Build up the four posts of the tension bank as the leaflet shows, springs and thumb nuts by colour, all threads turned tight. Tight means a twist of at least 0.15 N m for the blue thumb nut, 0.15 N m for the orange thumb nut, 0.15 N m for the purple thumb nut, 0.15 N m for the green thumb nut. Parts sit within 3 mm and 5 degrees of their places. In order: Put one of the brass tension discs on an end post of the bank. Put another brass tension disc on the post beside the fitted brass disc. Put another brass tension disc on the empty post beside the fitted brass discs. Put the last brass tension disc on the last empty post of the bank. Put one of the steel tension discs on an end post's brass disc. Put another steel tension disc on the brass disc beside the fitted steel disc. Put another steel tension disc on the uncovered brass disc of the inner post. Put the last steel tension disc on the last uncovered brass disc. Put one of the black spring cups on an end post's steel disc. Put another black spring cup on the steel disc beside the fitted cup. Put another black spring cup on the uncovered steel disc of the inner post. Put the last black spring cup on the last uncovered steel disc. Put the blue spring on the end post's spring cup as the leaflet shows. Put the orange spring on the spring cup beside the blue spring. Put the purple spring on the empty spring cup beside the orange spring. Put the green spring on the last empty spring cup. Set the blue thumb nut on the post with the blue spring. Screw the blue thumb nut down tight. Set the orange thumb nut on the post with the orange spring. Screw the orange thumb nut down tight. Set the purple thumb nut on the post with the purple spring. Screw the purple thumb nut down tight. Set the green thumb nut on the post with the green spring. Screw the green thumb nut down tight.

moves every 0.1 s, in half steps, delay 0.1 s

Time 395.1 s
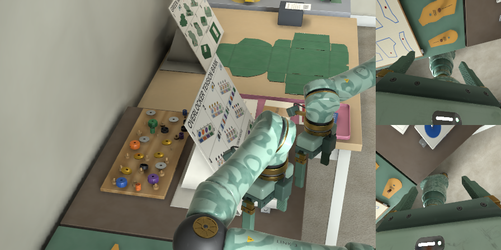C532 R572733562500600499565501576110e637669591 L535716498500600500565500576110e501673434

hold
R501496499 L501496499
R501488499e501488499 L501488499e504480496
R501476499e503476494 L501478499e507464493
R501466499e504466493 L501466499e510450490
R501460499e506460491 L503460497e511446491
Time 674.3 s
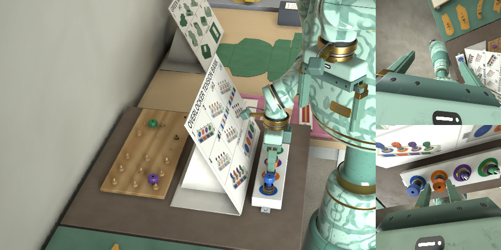C532 R552755602500600500500500600038e584695666 L561657506500600499433500575110e627598475

R500500502500380500500
R500500502500380500500
R500500502500382498500
R500500502500382498500
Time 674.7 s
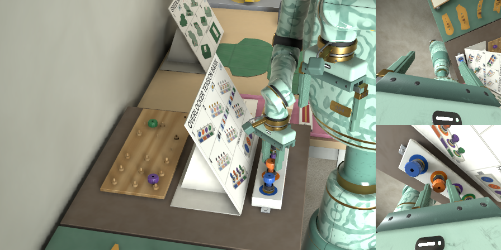C532 R552755602500600500424500565038e563694673 L561657506500600499433500575110e627598475

R500500500500382498500
R500500500500380500500
R500500500500380500500
R500500502500380498500
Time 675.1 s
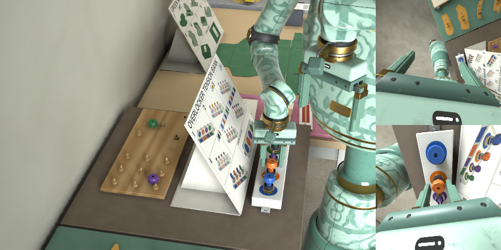C532 R552756602499600500400499494038e550691673 L561657505500600499433500575110e627598475

R500500500500382498500
R500498500500382500500
R500498500500382500500
R500500500500380498500
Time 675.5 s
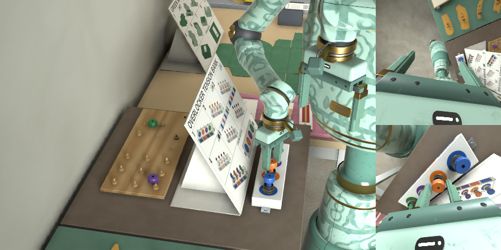C532 R552755602499600500439500421038e536687671 L561657505500600499433500575110e627598475

R500500500500380498500
R500500500500382500500
R500498500500382500500
R500498500500380500500
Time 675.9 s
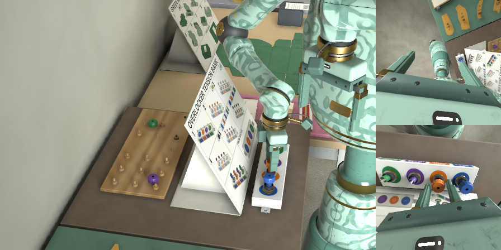C532 R552756602500600500521500402038e527684667 L561657505500600499433500575110e627598475

R500500500500388500500
R500500500500428500500
hold
R502498500500496498500
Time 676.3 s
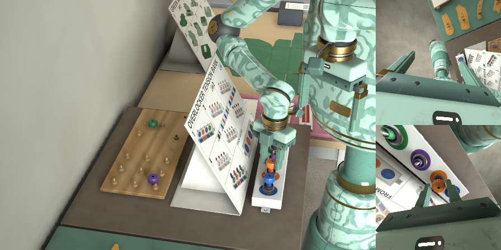C532 R552755602499600500575501434038e521681664 L561657505500600499433500575110e627598475

hold
hold
R500500500500548500483
R500500500500596500500
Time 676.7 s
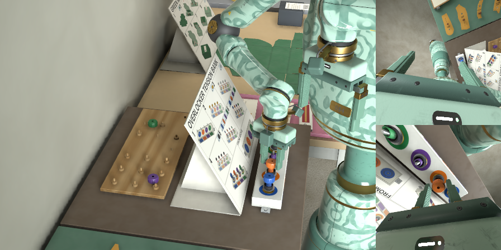C532 R552755602500600500573500432038e520681664 L561657505500600499433500575110e627598475

R502500502500618500500
R500500502500620502500e541520523
R502500500500620502500
R502500500500618500500
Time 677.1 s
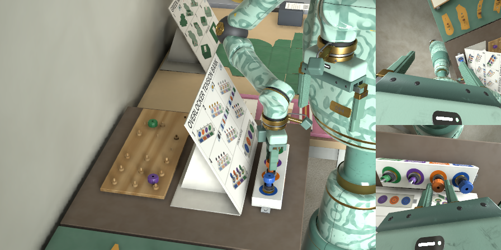C532 R552755602500600500498500400030e527683668 L561657505500600500433500575110e627598475

R502500500500618500500
R502500500500620500500
R502500500500620500500
R502500498500618500500
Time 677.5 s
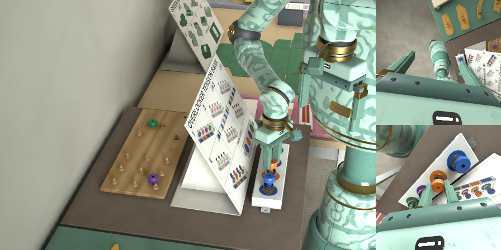C532 R552756602500600500423500436029e536687671 L561657505500600500433500575110e627598475

R502500498500618500500
R502500498500620500500
R500500498500620500500
R500498496498618500500e586516499
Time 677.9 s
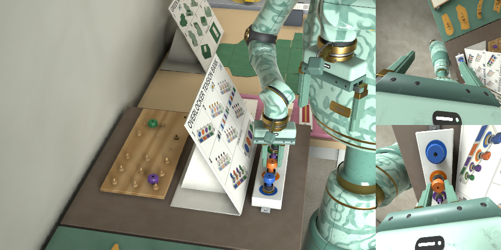C532 R552756602500600500401500517029e548691673 L561657506500600500433500575110e627598475

R500498496498618500500
R500498496500620502500
R500498496500620502500
R500498496500618502500
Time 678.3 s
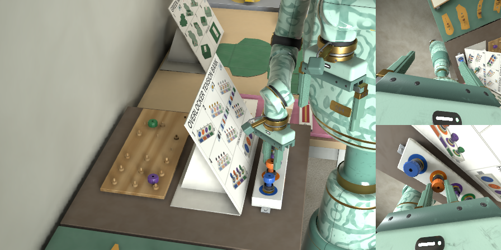C532 R552756602500600500448500586029e567694672 L561657506500600499433500575110e627598475

R498498496500618502500e597504460
R498498496500618502500
R498498496500618502500
R498498496500612500500e584492439
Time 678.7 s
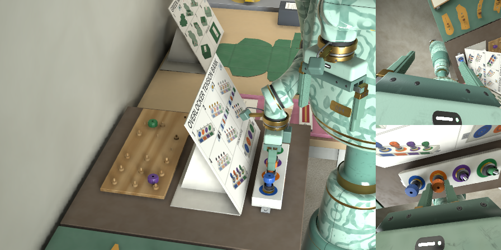C532 R552756602500600500541500591029e593694661 L561657506500600499433500575110e627598475

R498498496500572500500
hold
hold
hold
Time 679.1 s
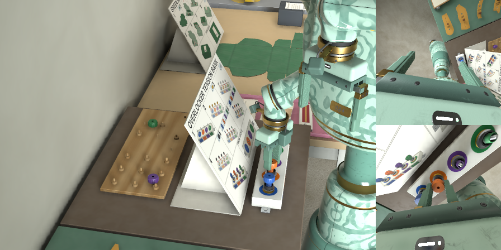C532 R552756602500600500568500574029e599694656 L561657506500600499433500575110e627598475

R498498496500448500510
R498498496500400500509e424510556
R500500500500376500500
R500500502500374500500
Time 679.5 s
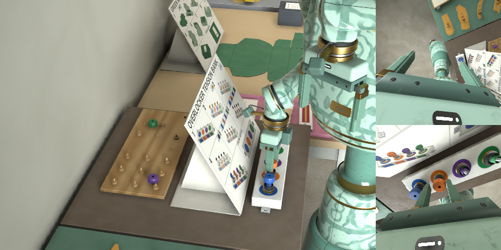C532 R552756602500600500529500596038e592695661 L561657505500600500433500575110e627598475

R502500502500374498500e391500549
R502500502500374498500
R500500502500374498500
R500500502500376498500
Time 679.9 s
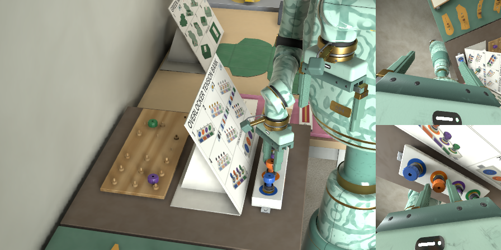C532 R552756602499600500442499582038e571695671 L561657505500600499433500575110e627598475

R500500502500376498500
R500500500500376500500
R500500500500376500500
R500500500500376498500
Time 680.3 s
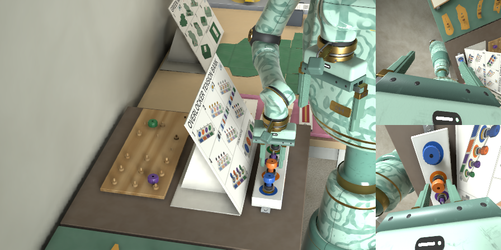C532 R552756602499600500400499494038e547690673 L561657505500600499433500575110e627598475

R500500502500376498500
R500498502500376498500
R500498500500376500500
R500500498500376500500
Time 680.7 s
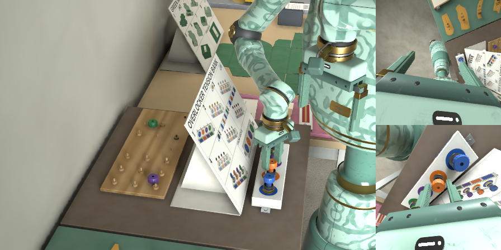C532 R552756602500600500442500418038e534686670 L561657506500600499433500575110e627598475

R500500500500376500500
R500500500500376498500
R500498500500376498500
R500498500500376500500
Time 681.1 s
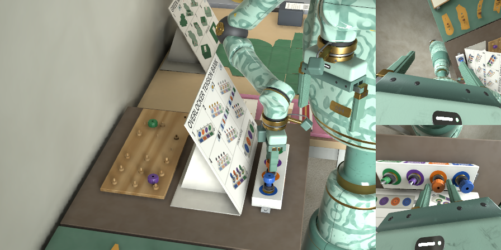C532 R552756602500600500517500401038e527683667 L561657505500600499433500575110e627598475

R502498500500376500500
R502500500500384500500
R500500500500426500500
hold
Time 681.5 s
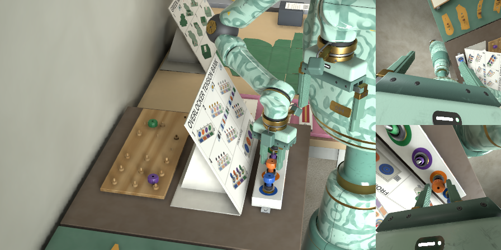C532 R552756602500600500585500447038e519680663 L561657505500600499433500575110e627598475

hold
hold
R502500500500550500482
R500500500500600500500
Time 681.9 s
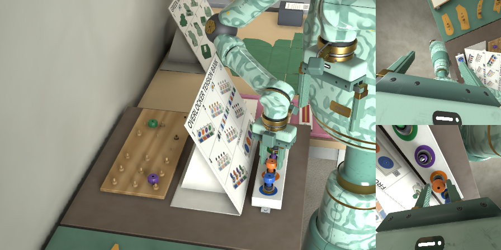C532 R552756602500600500586500448038e519680662 L561657506500600499433500575110e627598475

R500500500500622500500e537518524
R500500500500624500500
R500500500500624500500
R500500500500624500500
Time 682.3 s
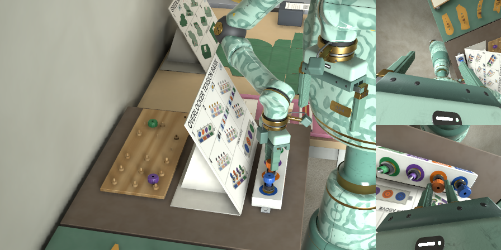C532 R552756602500600500516500401030e525683666 L561657506500600500433500575110e627598475

R500498500500624500500
R500498500500624500500
R500498500500624500500
R500498500500624500500
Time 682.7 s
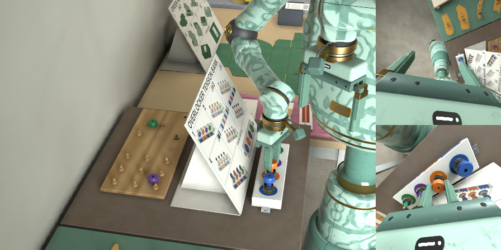C532 R552756602500600500433500426030e534686670 L561657505500600500433500575110e627598475

R500498500500624502500
R500498500500624500500e573522510
R500498498500624500500
R500498498500624500500
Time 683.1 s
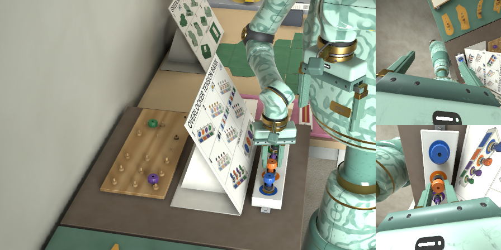C532 R552756602500600500400500506030e546690673 L561657505500600500433500575110e627598475

R500498498500624500500
R500498498500624502500
R500498496500624502500
R500498496500624500500e600508472
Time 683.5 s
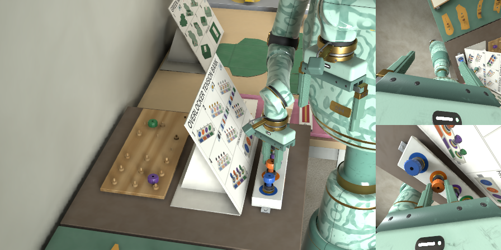C532 R552756602500600500443500582030e565694673 L561657506500600499433500575110e627598475

R500498496500624500500
R500498496500624500500
R500498496500624500500e602498442
R498498496500616500500
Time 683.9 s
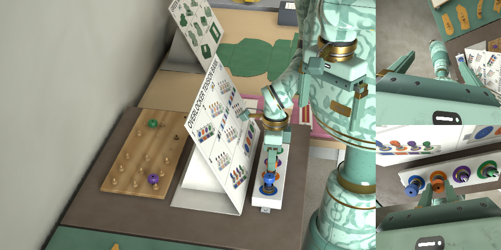C532 R552756602500600500539500592030e591695662 L561657506500600499433500575110e627598475

R500498496500574500500
R500498496500528500500
hold
hold
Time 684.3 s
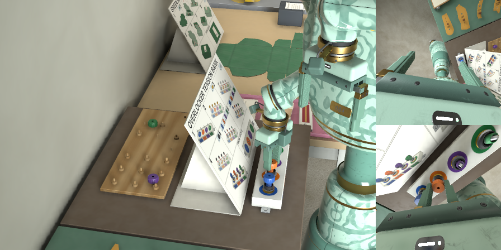C532 R552756602500600500567500574030e599694657 L561657506500600499433500575110e627598475

R500498496500448500510e458508532
R500498496500398500508
R500498500500376500500e398508562
R500500500500374500500
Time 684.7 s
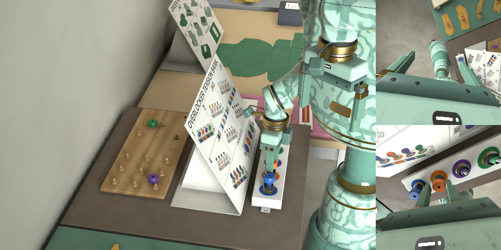C532 R552756602500600500518500598038e586695665 L561657505500600500433500575110e627598475

R502500502500374500500
R502500502500374498500
R502500502500374498500e388488525
R500500502500376498500
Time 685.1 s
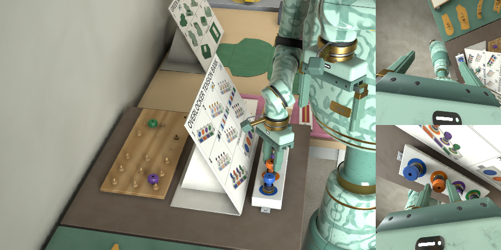C532 R552756602499600500442500582038e570695672 L561657505500600499433500575110e627598475

R500500502500376498500
R500500502500376498500
R500500500500376500500
R500500500500376500500
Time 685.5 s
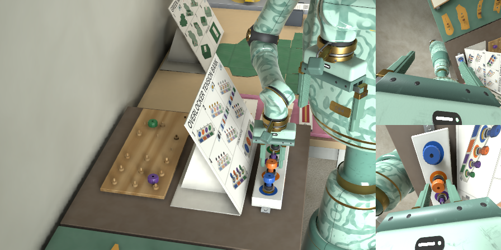C532 R552756602500600500400500505038e550691674 L561657506500600499433500575110e627598475

R500500500500376500500
R500500502500376498500
R500500502502376498500
R500498500500376500500
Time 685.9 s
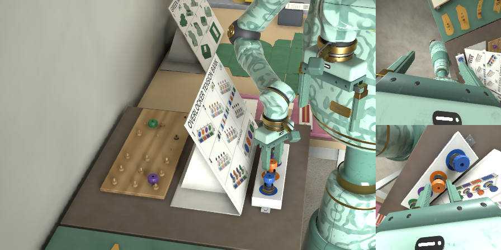C532 R552756602500600500434500425038e536687671 L561657505500600499433500575110e627598475

R500498498500376500500
R500500500500376500500
R500500500500376498500
R500500500500376498500
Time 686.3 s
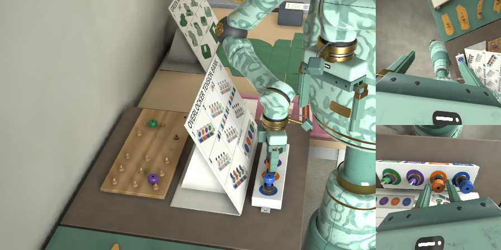C532 R552756602500600500517500401038e526684667 L561657505500600499433500575110e627598475

R500498500500376500500
R502498500500384500500
R502498500500426500500
R500500500500472500500
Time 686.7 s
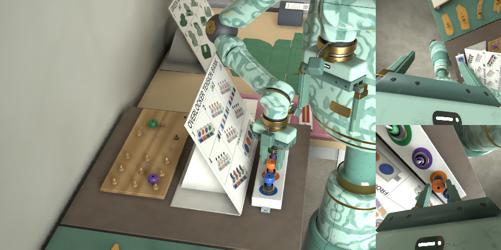C532 R552756602500600500587500450038e518680662 L561657505500600499433500575110e627598475

hold
hold
R500500500500548500483
R500500500500594500500
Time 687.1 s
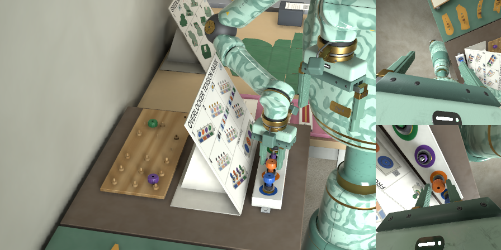C532 R552756602500600500586500449038e518680662 L561657506500600499433500575110e627598475

R502500500500616500500e535516524
R500500502500618500500
R500498500500618500500
R500498500500618500500
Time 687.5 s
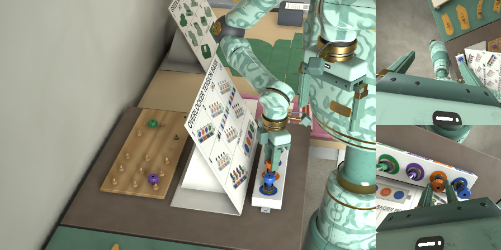C532 R552756602500600500510500401030e526683667 L561657505500600500433500575110e627598475

R500498500500618500500
R500498500500618500500
R500498500500618502500
R502498500500618502500
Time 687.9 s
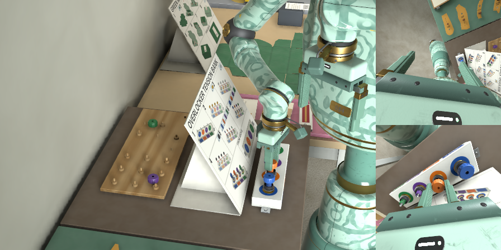C532 R552756602500600500440500420030e532686670 L561657506500600500433500575110e627598475

R502498500500618500500
R502498498500616500500e563520514
R500498498500618500500
R500498498500618500500
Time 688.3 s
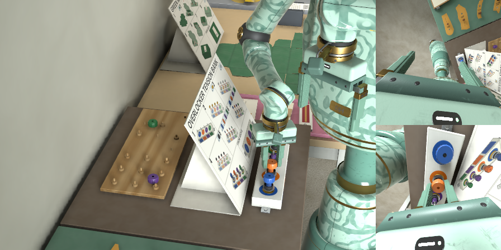C532 R552756602500600500400500503030e547690673 L561657506500600500433500575110e627598475

R500498498500618502500
R500498498500618502500
R500498496500618502500
R500498496500616502500
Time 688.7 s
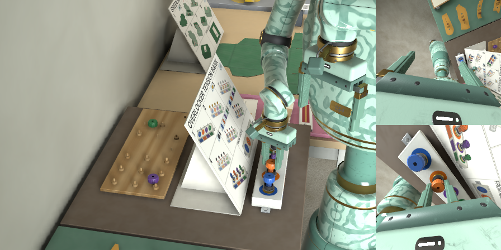C532 R552756602500600500429500570030e559693673 L561657506500600500433500575110e627598475

R500498496500616502500
R500498496500614502500e594506470
R500498496500590500500
R500498496500562500500
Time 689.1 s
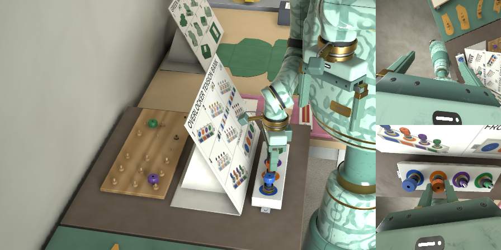C532 R552756602500600500503500600030e579695669 L561657506500600499433500575110e627598475

R500498496500548500500
R498498496500546500500
R498498496500546502500
R498498496500546502500e533498478
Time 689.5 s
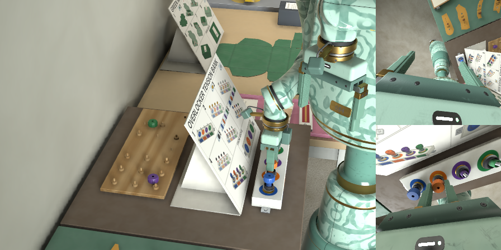C532 R552756602500600500542500591030e591695662 L561657506500600499433500575110e627598475

R498498496500546500500
R498496496498542500500
R498496496500528500500
hold
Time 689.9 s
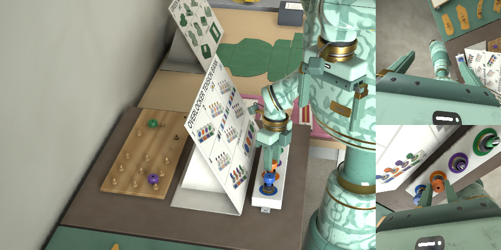C532 R552756602500600500565499576030e597694659 L561657506500600499433500575110e627598475

hold
R500500500500500500500
hold
hold
hold
